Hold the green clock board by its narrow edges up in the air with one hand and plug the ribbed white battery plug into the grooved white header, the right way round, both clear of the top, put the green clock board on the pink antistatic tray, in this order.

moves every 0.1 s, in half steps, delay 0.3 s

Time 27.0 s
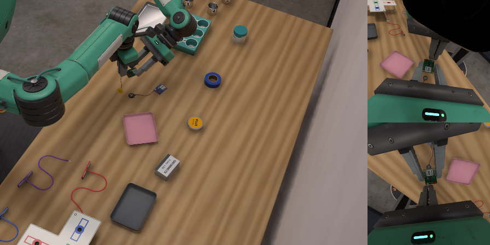C553 R481798513499600499555500416003e438733431 L489797514432556453443500582029e476758619

R492498496
R492498496
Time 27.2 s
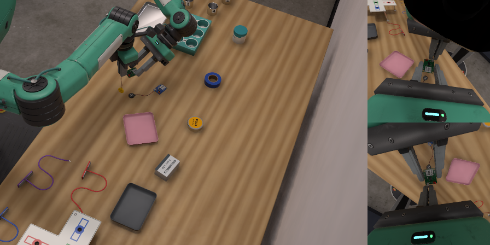C553 R481798513499600499555500416003e438733431 L489797515432556453443500583029e476757619

hold
hold
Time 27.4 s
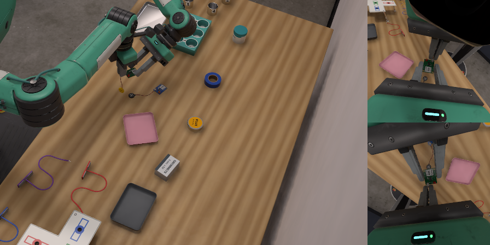C553 R481798512500600500555500416003e438733430 L489797514431556453444500583029e476758619

R496498499
hold
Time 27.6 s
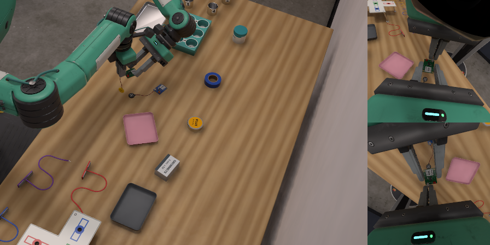C553 R480797512500600500555500416003e437733430 L488797514431555453444500583029e476758619

R496498499500500500511
R497498499
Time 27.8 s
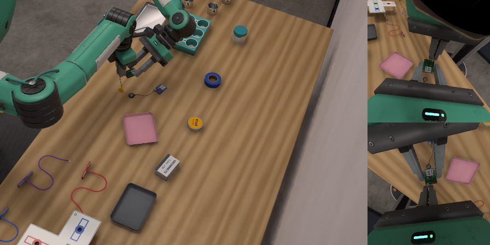C553 R480798512500600500555500416003e437733430 L488797514431555453444500583029e476758619

R497498499500500500518
R491492490
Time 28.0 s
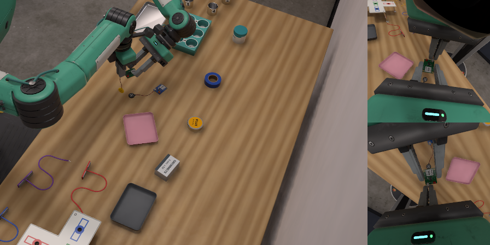C553 R480798512501600500555500416003e437733430 L488797514431555453444500583029e476758619

R480486475500500500506
R468478445
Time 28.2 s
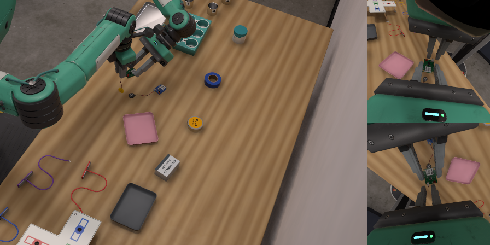C553 R480797512500600500555500416023e437733430 L489797514431555453443500582029e476758619

R462472420 L497498497
R464470404e442488422 L499498490
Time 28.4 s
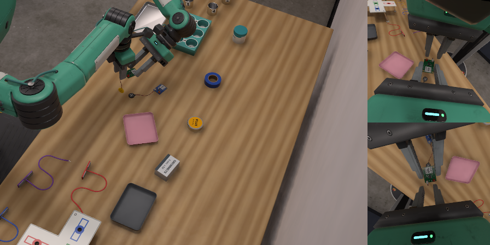C553 R479797511500600500555500416030e437733429 L489797514431555453443500582029e476758619

R467472401e436490424 L501498483
R473474400e436498428 L507498468501502497500
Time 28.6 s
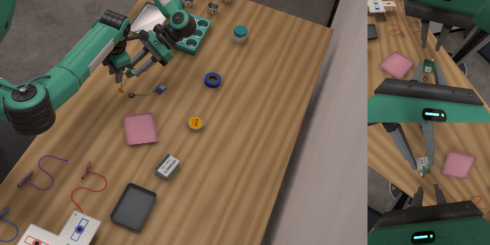C553 R476794504501600500555500416030e433732423 L489797514431555453443500582029e476758619

R477474398e433502433 L512500452503502495500e507516441
R478476398e432504437 L514500439e509524428
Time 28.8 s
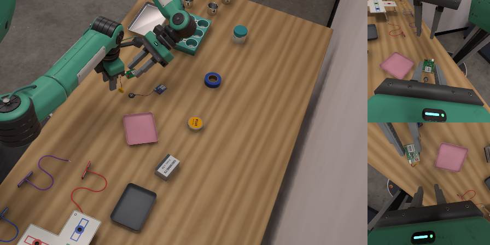C553 R472791493501600500555500416030e427730414 L489797513431555453443500582029e476758618

R478476398e431506442 L514502433501500497500e509516422
R480476397e431508448 L518502429503502495500
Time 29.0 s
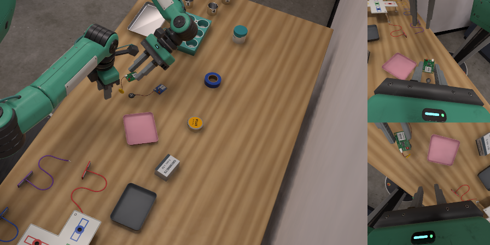C553 R469788482501600501555500416030e419730406 L490796509432556454444500583029e477758614

R481478399e431510453 L518504431
R483478398e432510458 L516506436503500495500
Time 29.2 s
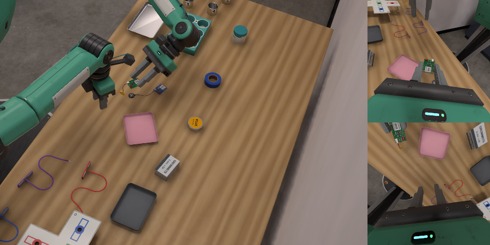C553 R467786471501600501555500416030e412730399 L492797502432557454444500583029e478760607

R485478404e439512465 L514508445
R487484433e460508479 L510506463
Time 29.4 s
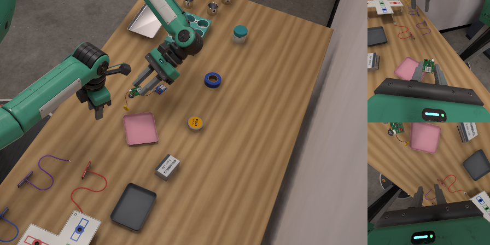C553 R466784460500600501555500416030e403731392 L494797494432559456445500584029e478760598

R493490464e482512489 L503506482499500498500
R496492480e500540492 L501504491
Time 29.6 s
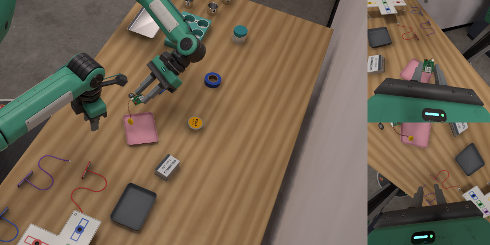C553 R464781448500600501555501416030e395732388 L496798487433560457445500584029e478760589

R497492484e512578492 L501504491
R497494478497500499500e522610497 L501504489502500499500
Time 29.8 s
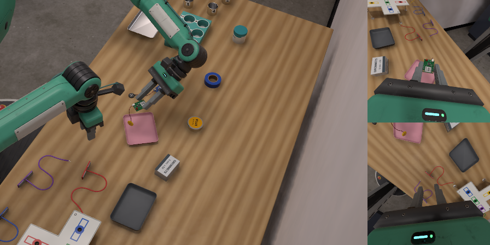C553 R463780442500600501555501416030e390733385 L497799483433561457445500584029e478760583

R495494478 L501504491
R493496483498502501500e528612514 L501506496e495504485
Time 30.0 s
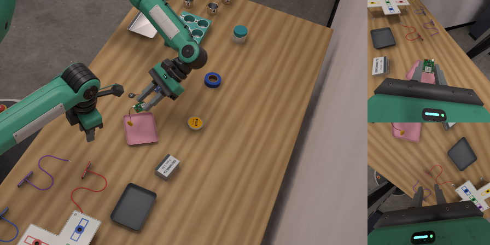C553 R463779440500600501555500416030e389736383 L497800482434561456445501584029e477761581

R493494492e530602516 L499504503499500498500
R496504495e521566514
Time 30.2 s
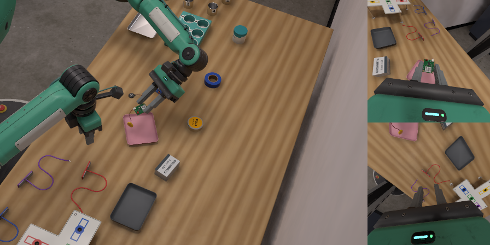C553 R462779437501600500555500417030e390748383 L498801481434561457446500584029e477761579

Re508518506
R497496503500500500500
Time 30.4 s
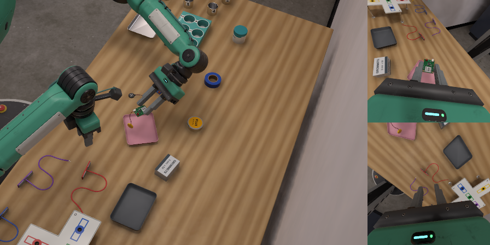C553 R462778436501600500555499416030e392755383 L498801480434562457445500584029e477761578

hold
hold
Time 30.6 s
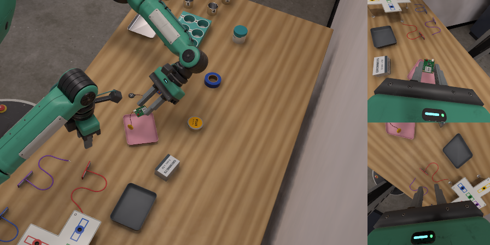C553 R462779435500600500554500416030e394763384 L498802480434562457446500584029e477761578

hold
L497498505
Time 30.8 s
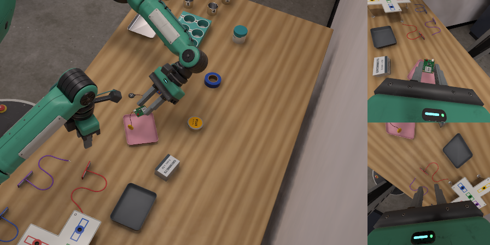C553 R462779435500600500554500416030e394763384 L498802480434562457446500584029e477761578

hold
hold
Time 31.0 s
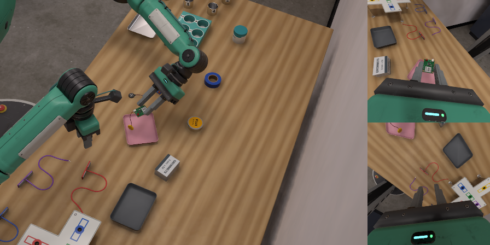C553 R462779435500600500554500416030e394763384 L498802480434562457446500584029e477761578

R499498503
hold
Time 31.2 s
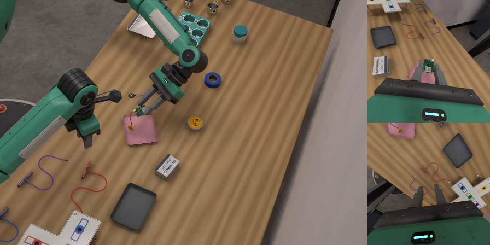C553 R462779435500600500554500416030e394763384 L498802480434562457446500584029e477761578

hold
hold
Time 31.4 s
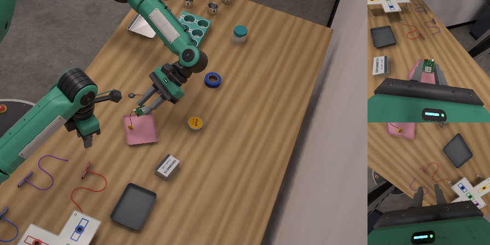C553 R462779435500600500554500416030e394763384 L498802480434562457446500584029e477761578

L499504504
L502512506
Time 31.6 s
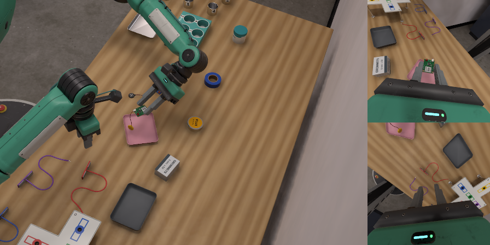C553 R462779435500600500554500416030e394763384 L498802480434562457446500584029e477761578

L507528508
L512540511
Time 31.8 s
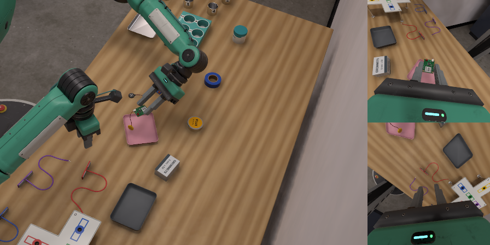C553 R462779435500600500554500416030e394763384 L498802480434562457446500584029e477761578

L512546511
L509544508
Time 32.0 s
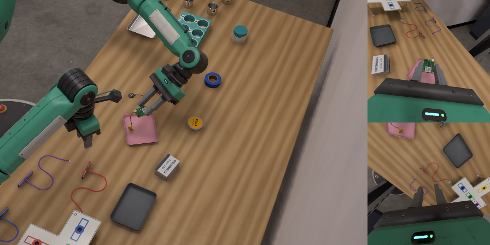C553 R462779435500600500554500416030e394763384 L499804481434562457446500584029e477762578

L504546507
L502546506
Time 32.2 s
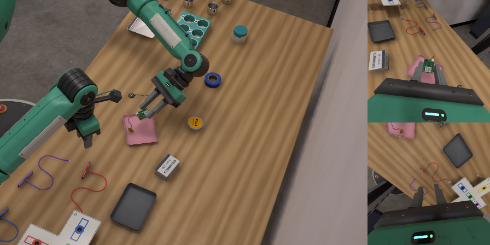C553 R462779435500600500554500416030e394763384 L500809482434562457446500584029e476765577

L501542504
L501536504
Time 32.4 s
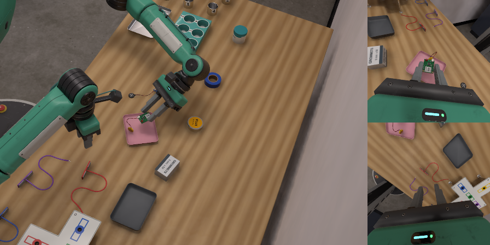C553 R462779435500600500554500416030e394763384 L501814482434562457446500584029e476767576

L499528503
L497522503
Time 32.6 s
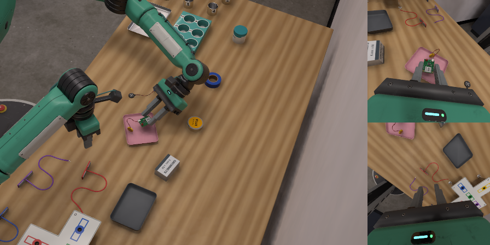C553 R462779435500600500554500416030e394763384 L502819483434562457446500584029e475770575

L497512503
L499506503
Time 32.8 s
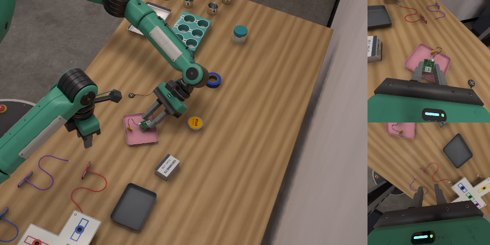C553 R462779435500600500554500416030e394763384 L502823483434562457446500584029e474773574

hold
L497502503500500500500
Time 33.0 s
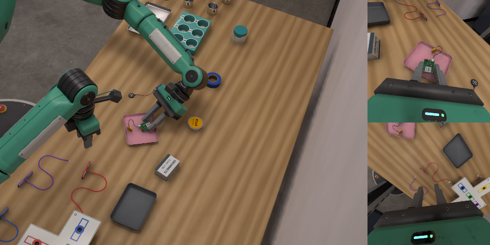C553 R462779435500600500554500416030e394763384 L502826483434562457446500584029e474774573

hold
hold
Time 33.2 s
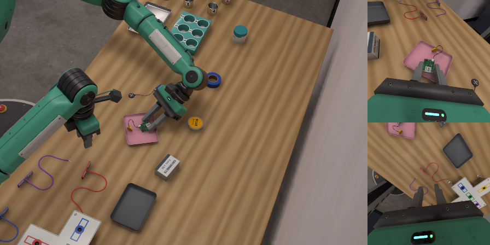C553 R462779435500600500554500416030e394763384 L502826483434562457446500584029e474775572

L497500503
L497498503500500500511
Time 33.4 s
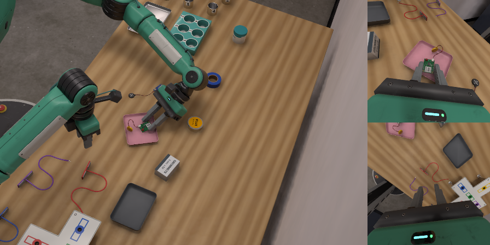C553 R462779435500600500554500416030e394763384 L502826483434561457446500584029e474775572

hold
hold
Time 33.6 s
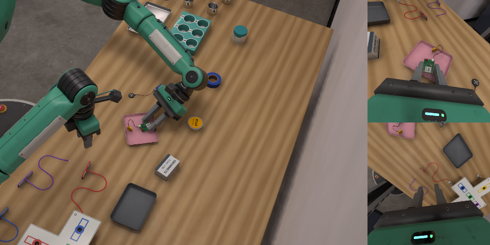C553 R462779435500600500554500416030e394763384 L502826483434561457446500584029e474775573

hold
L499496503
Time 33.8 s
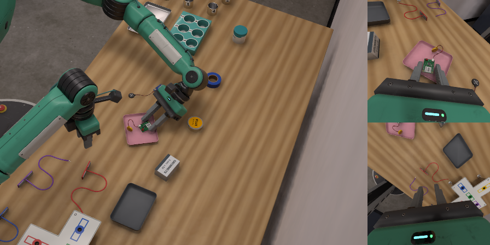C553 R462779435500600500554500416030e394763384 L502826483434561457446500584040e474775573

L499488503e501488489
L499474504
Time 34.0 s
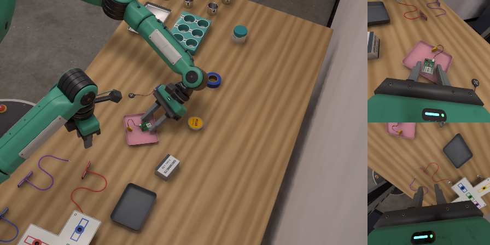C553 R462779435500600500554500416030e394763384 L502826483434561457446500584040e474775573

L504452507
L509434510
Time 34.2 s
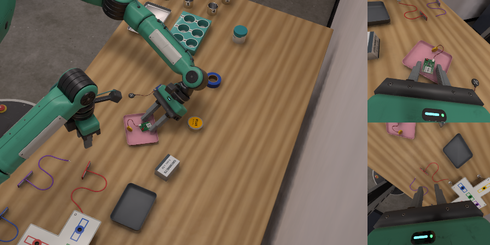C553 R462779435500600500554500416030e394763384 L502826483434561457446500584040e474775573

L516420516
L523412520
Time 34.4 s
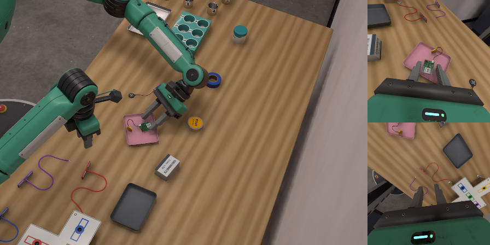C553 R462779435500600500554500416030e394763384 L502823483434561457446500584040e474772573

L531408524
R499498503 L533416525
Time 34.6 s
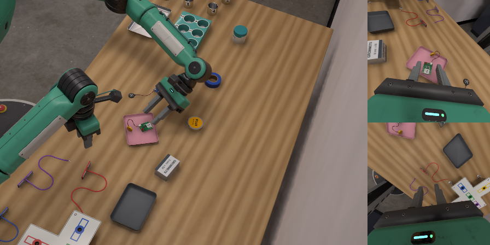C553 R462779435500600500554500416030e394763384 L504815484434561457446500584040e475769574

L526436521e497466471
L515462514e495478472
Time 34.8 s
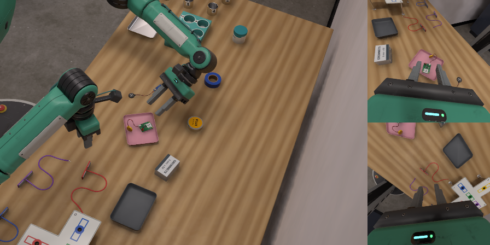C553 R462779435500600500554500416030e394763384 L507805486434562457446500584040e476765575

L505482509e497492478
Le498500486
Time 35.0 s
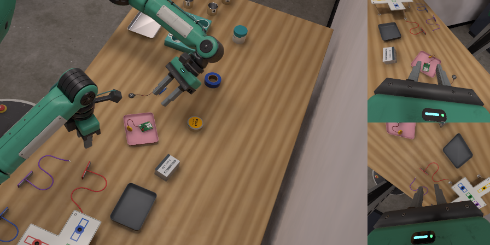C553 R462779435500600500554500416030e394763384 L511797489434561457445500584040e476760574

hold
hold
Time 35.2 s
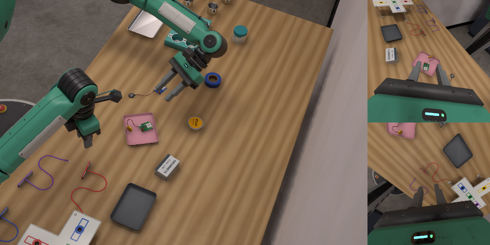C553 R462779435500600500554500416030e394763384 L513794490434561457446500584040e476757573

hold
hold
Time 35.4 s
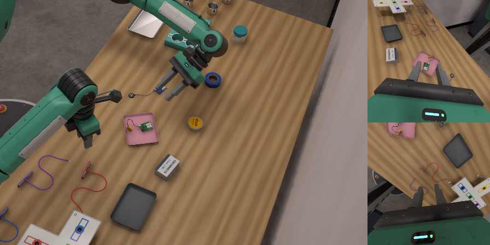C553 R462779435500600500554500416030e394763384 L513794490434561457446500584040e476757572

hold
L494498502
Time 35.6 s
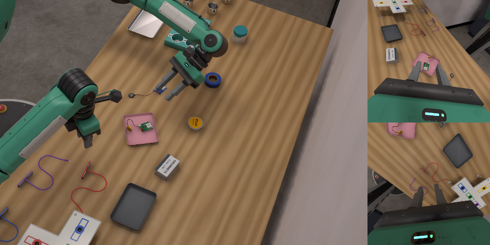C553 R462779435500600500554500416030e394763384 L513794490434561457446500584040e476757572

hold
hold
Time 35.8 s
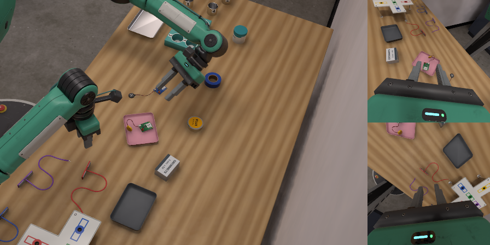C553 R462779435500600500554500416030e394763384 L513793490434561457446500584040e476757572

hold
hold
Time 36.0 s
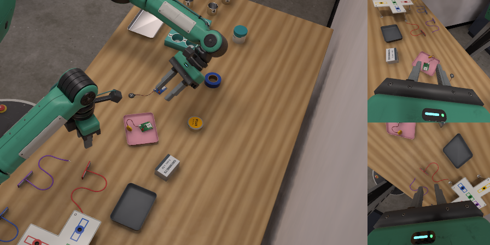C553 R462779435500600500554500416030e394763384 L512793490434561457446500584040e476757573

hold
hold
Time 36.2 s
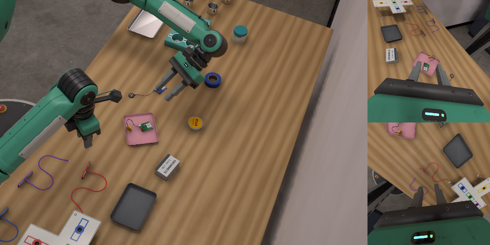C553 R462779435500600500554500416030e394763384 L512793490434561457446500584040e476757573

hold
hold
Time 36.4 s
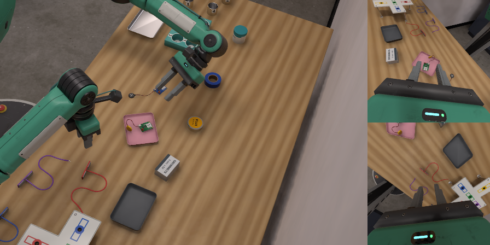C553 R462779435500600500554500416030e394763384 L512794490434561457446500584040e476757573

hold
hold
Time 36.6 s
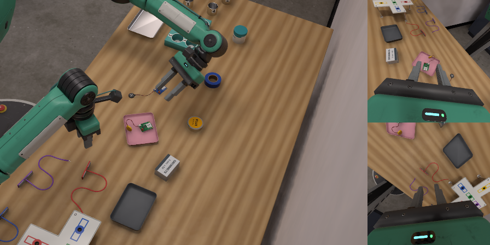C553 R462779435500600500554500416030e394763384 L512794490434561457446500584040e476757573

hold
hold
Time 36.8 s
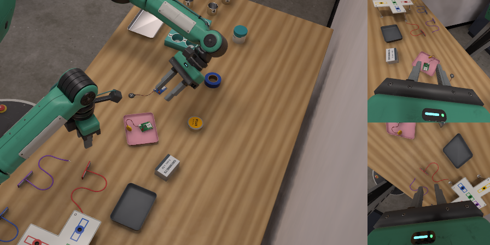C553 R462779435500600500554500416030e394763384 L512794490434561457446500584040e476757573

hold
hold
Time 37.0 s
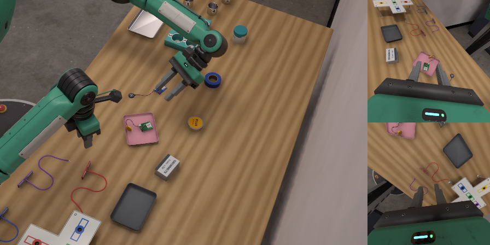C553 R462779435500600500554500416030e394763384 L512794490434561457446500584040e476757573

hold
hold
